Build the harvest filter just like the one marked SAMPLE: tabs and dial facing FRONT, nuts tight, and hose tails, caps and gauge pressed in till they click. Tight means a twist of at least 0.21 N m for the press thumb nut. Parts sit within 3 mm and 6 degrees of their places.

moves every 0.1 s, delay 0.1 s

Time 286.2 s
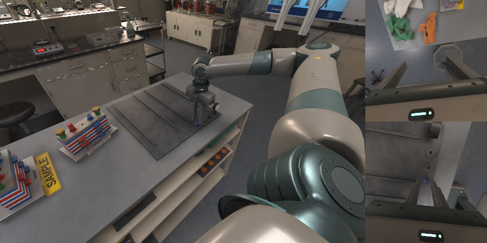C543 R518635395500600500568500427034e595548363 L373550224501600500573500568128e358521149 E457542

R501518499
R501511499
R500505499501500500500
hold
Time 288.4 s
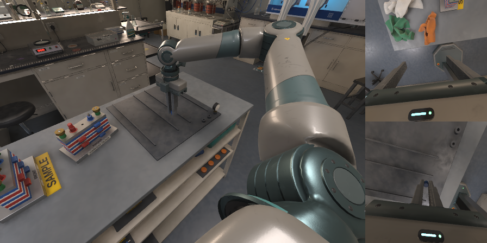C543 R482615389501600500575500434015e565534374 L373551224501600500573500568128e358521149 E457542

R429481488500497501500
R429482488500497501500
R429484488500497501500
R429485488500497501500e428489497
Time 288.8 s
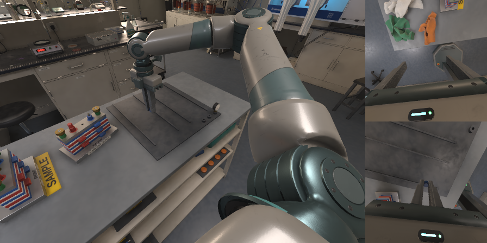C543 R459609386500600500577499437015e543529376 L373551224501600500573500568128e358520149 E457542

R428486488501496501500
R428486488501496501500
R428488488501496501500
R428489488500496501500
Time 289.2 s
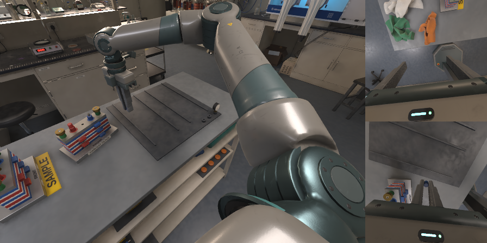C543 R436605383500600500580500440015e520527373 L373551224501600500573500568128e359521149 E457542

R428490488500496501500e425502479
R429491488501496501500e425504475
R431494488501496500500e427507470
R435497489501495501500e430510468
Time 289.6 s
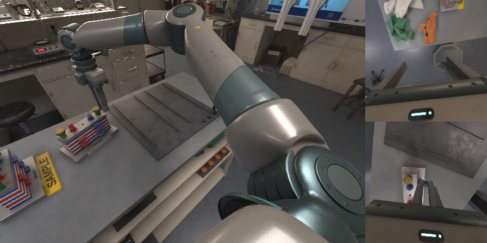C543 R413603379501600499583499444015e497528366 L373551224501600500573500568128e359521149 E457542

R449501492501495501500e442512472
R465504494501495501500
R482503498
hold
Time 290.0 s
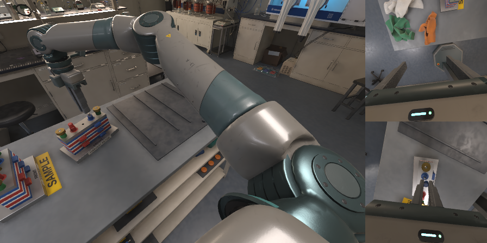C543 R399603377501600500586500448015e483530359 L373551224501600500573499568128e359520149 E457542

R499500500
hold
hold
hold
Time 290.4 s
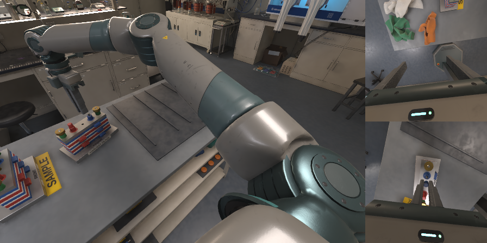C543 R398604377500600500586500449015e482531359 L373551224501600500573499568128e359520149 E457542

hold
hold
R504499501
hold
hold
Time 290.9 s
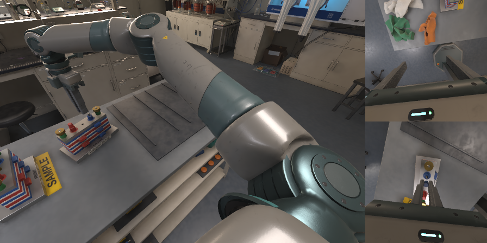C543 R398604377500600500586500449015e482531359 L373551224501600500573499568128e359520149 E457542

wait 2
R503500502
R505502504
R507503507
R507503507
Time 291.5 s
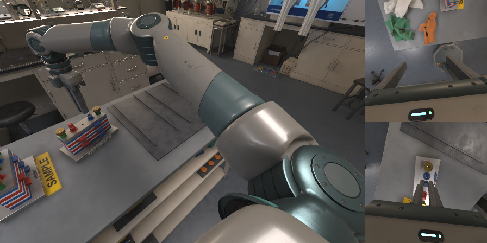C543 R399604378500600500586500449015e483531360 L373551224501600500573499568128e359520149 E457542

R506504505
R504504502
R502505500
R502505500
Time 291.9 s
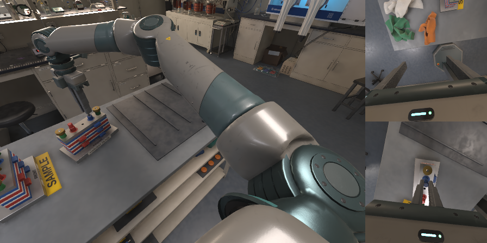C543 R400606379500600500586500449015e484532360 L373551224501600500573499568128e359520149 E457542

R502506500
R502507500
R502509500
R502512500
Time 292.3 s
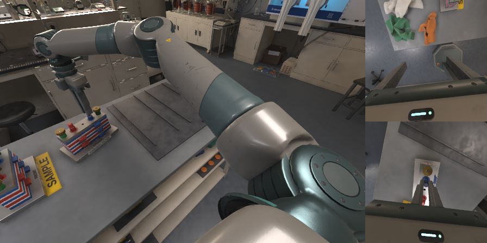C543 R400608379500600500586500449015e484534361 L373551224501600500573499568128e359520149 E457542

R502513499
R502513499
R502510500
hold
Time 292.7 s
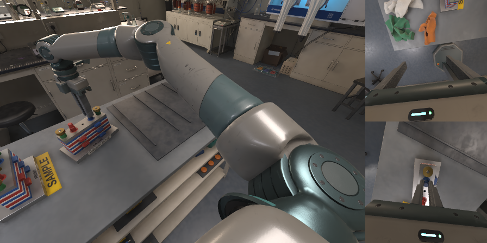C543 R400610380500600501586501449015e483535361 L373551224501600500573499568128e359521149 E457542

hold
hold
R502507500
R502504500
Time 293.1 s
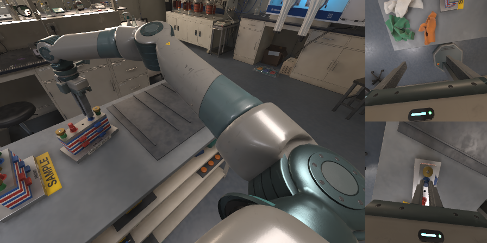C543 R400610380500600501586501449015e483535361 L373551224501600500573499568128e358521150 E457542

R502501500
R502499500
R502498500
R502497500
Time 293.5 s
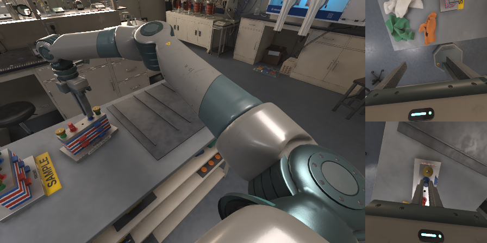C543 R400610380500600500586500449015e483535361 L373551224501600500573499568128e359520149 E457542

hold
hold
R502497500500500500513
hold
hold
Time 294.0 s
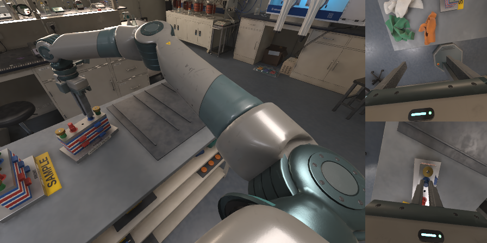C543 R400610380500600500586500449028e484535361 L373551224501600500573499568128e359520149 E457542

R502499499
R502495499500500500510
R502488499e497492496
R506478501
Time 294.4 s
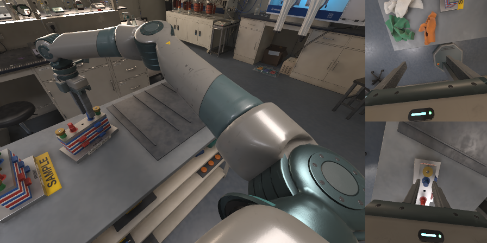C543 R400609379500600500586500449038e483534361 L373551224501600500573499568128e359520149 E457542

R512471503500502500500
R526469506500503500500
R542470511500504500500
R557476516500505501500
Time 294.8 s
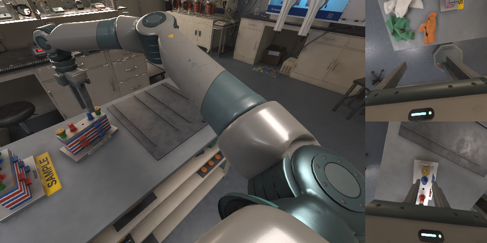C543 R404601381500600500585500447038e490528363 L373551224501600500573499568128e359521149 E457542

R566482518500505500500e562484523
R570489519499504500500e564489522
R571493519499504500500e564493519
R570496519499503500500e564499517
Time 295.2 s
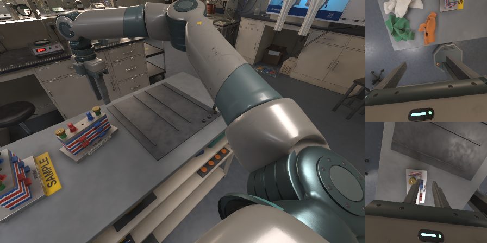C543 R424596386499600501582501443038e511523370 L373551224501600500573499568128e359521149 E457542

R571499519500503499500e564500513
R571501519500503499500e563502510
R571502519e561506508
R571503519499503500500e562507505
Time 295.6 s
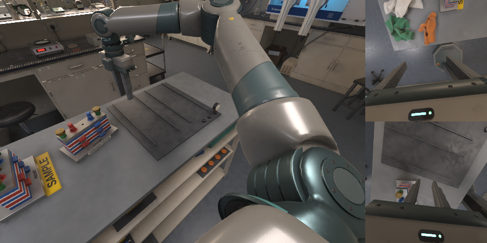C543 R446595392500600501580501440038e533523374 L373551224501600500573499568128e359521149 E457542

R571504519
R571506518499503499500
R571507518500503499500
R570508518500503499500e557514495
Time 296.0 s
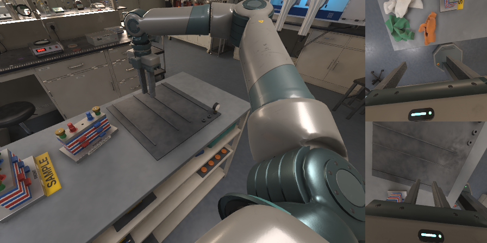C543 R469597398499600500578501438038e553527374 L373550224501600500573499568128e358521149 E457542

R570509519e557514492
R570509519500502500500
R570510518500503500500
R569511518
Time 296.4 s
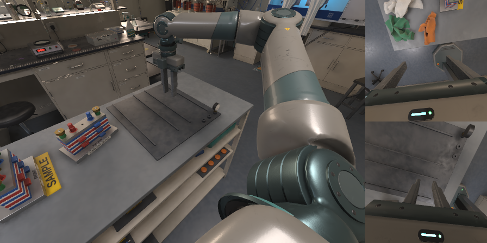C543 R491600405499600500577501436038e572532371 L373551224501600500573499568128e358521149 E457542

R569513518500503499500
R568515518500503499500e544518484
R568516518500503499500
R567518518500503499500
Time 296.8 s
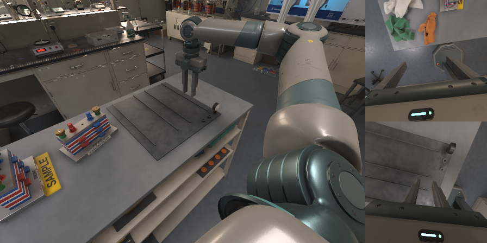C543 R513604411499600500574501433038e588539366 L373550224501600500573499568128e358521149 E457542

R567521518500504499500
R564525517500504499500
R558528515500505500500
R547528511501504500500
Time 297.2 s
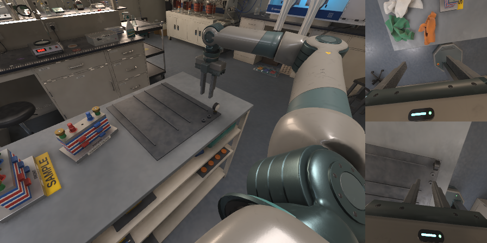C543 R533612416500600500572500430038e599546360 L373550224501600500573499568128e358521149 E457542

R532525507501504500500
R519519504
hold
R503504500500501499500
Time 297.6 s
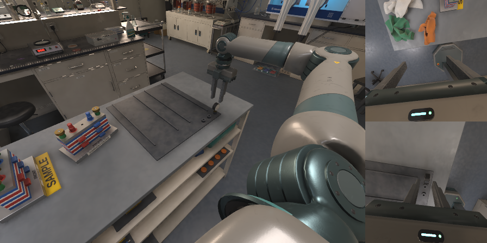C543 R544620419499600500569501427038e603549358 L373550224501600500573500568128e358521149 E457542

hold
hold
hold
hold
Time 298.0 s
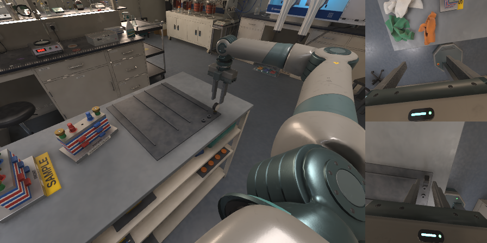C543 R544620419500600500568500427038e603549358 L373550224501600500573500568128e358521149 E457542

hold
R499499498
hold
R499498498
R499498498
hold
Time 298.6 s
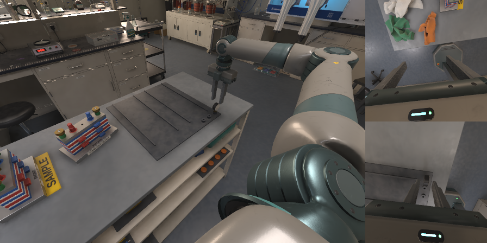C543 R544620419500600500568500427038e603549358 L373550224501600500573500568128e358521149 E457542

hold
hold
R501506498
R501514498500501500500
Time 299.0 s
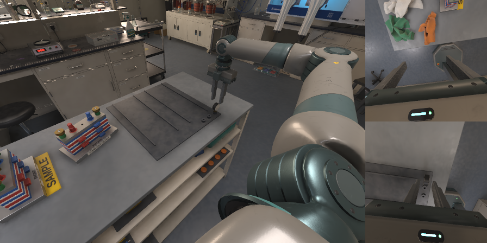C543 R544621419500600500568500427038e603549358 L373550224501600500573500568128e358521149 E457542

R501523497
R500528498
R500528498
R500524499
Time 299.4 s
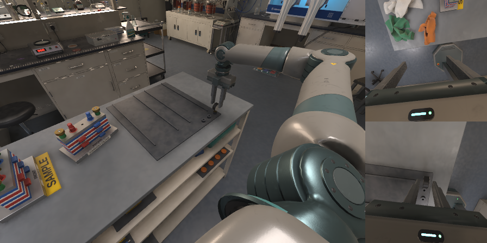C543 R544629418501600500568499426038e602551358 L373550224501600500573500568128e358521149 E457542

R500515499
hold
hold
R500499499501500501470
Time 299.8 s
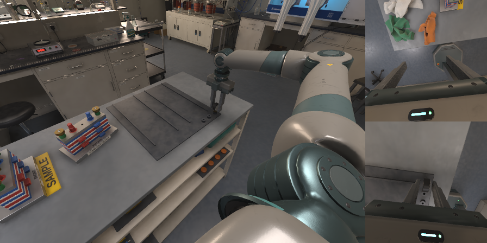C543 R544633419500600500568500426038e602551358 L373550224501600500573500568128e358521149 E457542

hold
hold
R501499499500500500500
hold
hold
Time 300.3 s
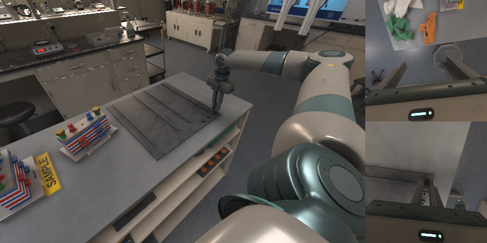C543 R544633419500600500568500426017e603552358 L373550224501600500573500568128e358521149 E457542

hold
R500491499
R499482498
R493470497500499500500e498492500
R485462494500497500500e493487504
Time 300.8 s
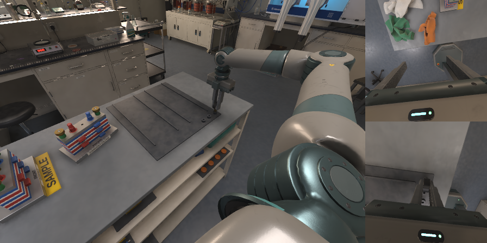C543 R543629418500600500568501426017e603551358 L373550224501600500573500568128e358521149 E457542

R470460489500496500500
R455461484500495500500
R443466480500495500500
R437470477
